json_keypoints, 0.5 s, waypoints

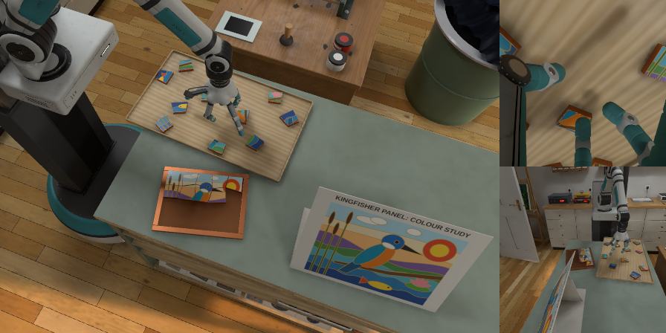R 553 135 63, 1 -1 -100, 29 96 -1, 52, tips 0 -41 147, 112 -36 129, 18 25 147, -18 25 147, -112 -36 129. Base. Camera 842 -515 1113, -11 42 -90, 94 34 4
{"arm": {"points": [552.1, 136.8, 183.4, 542.5, 101.1, 63.8, 563.3, 169.9, 63.2], "thumb": [0.0, -40.9, 146.6], "index": [112.1, -36.0, 129.5], "middle": [17.6, 24.8, 147.2], "ring": [-17.7, 24.7, 147.2], "little": [-112.0, -36.1, 129.3]}, "base": [0.0, 0.0, 0.000]}

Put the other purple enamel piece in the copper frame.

{"arm": {"points": [496.7, 280.4, 175.7, 472.6, 253.2, 55.8, 520.6, 307.1, 55.6], "thumb": [0.0, -40.9, 146.5], "index": [112.0, -35.9, 129.5], "middle": [17.6, 24.9, 147.2], "ring": [-17.7, 25.2, 147.9]}, "base": [0.0, -0.2, 0.000]}
